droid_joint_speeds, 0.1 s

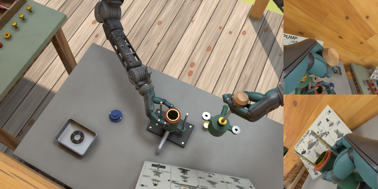R joints 25 22 -52 90 14 -6 103, 566 79 133, 13 98 -14, 99 -13 2, 50, tips 16 15 125, 21 81 125, 4 81 125, -13 79 122. L joints 52 58 -29 93 114 -63 46, 579 231 434, -18 -93 -32, -97 13 19, 0, tips 15 -55 118, 22 -46 123, 5 -35 117, -10 -44 56. Torso joints 333. Base. Camera 984 139 1174, -41 -17 -90, -34 94 -3

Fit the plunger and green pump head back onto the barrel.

[-0.02, 0.01, 0.01, 0.02, -0.03, 0.01, -0.03, 0.63, 0.000, 0.000, 0.000, 0.000, 0.000, 0.000, 0.000, 0.000, 0.000, 0.000, 0.000, 0.000, -0.01, -0.01, -0.02, 0.07, -0.04, 0.05, 0.06, 1.00, 0.000, 0.000, 0.010, 0.000, 0.000, 0.000, 0.000, 0.000, 0.000, 0.000, 0.000, 0.000, 0.000, 0.000, 0.000, 0.00]
